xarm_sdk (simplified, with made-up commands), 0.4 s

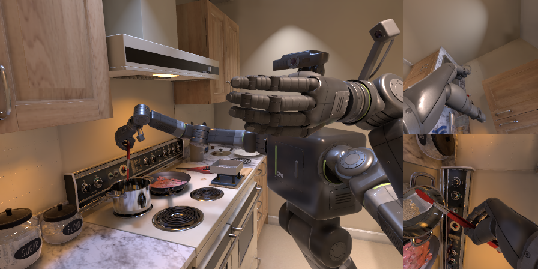R 580 -541 328, -16 -69 -70, 99 -10 -12, 5, tips 16 33 123, 21 55 125, 4 53 123, -13 51 120, -26 50 109. L 395 371 578, 83 -53 17, -55 -83 11, 96, tips 15 12 123, 21 -106 124, 4 -106 125, -13 -107 122, -28 -104 102. Base. Camera 550 687 567, -26 -95 -16, -96 27 -4
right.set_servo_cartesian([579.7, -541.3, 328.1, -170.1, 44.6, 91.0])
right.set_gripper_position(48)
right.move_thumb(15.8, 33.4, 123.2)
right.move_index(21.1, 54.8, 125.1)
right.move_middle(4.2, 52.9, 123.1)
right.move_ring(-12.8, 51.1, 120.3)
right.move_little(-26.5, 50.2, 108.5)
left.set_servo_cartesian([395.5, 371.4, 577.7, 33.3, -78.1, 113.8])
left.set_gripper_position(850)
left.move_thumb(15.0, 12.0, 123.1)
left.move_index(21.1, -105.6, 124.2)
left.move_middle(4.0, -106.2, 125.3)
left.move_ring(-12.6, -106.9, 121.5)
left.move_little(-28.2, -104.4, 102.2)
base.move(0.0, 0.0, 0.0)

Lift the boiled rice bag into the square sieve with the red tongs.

right.set_servo_cartesian([579.8, -541.1, 328.4, -170.1, 44.5, 91.0])
right.set_gripper_position(0)
right.move_thumb(16.1, 75.0, 100.0)
right.move_index(18.9, 29.7, 112.0)
right.move_middle(5.2, 35.6, 111.6)
right.move_ring(-11.8, 45.5, 117.6)
right.move_little(-27.5, 49.2, 107.5)
left.set_servo_cartesian([395.5, 371.5, 577.7, 33.6, -78.1, 113.5])
base.move(-0.1, 0.0, 0.0)
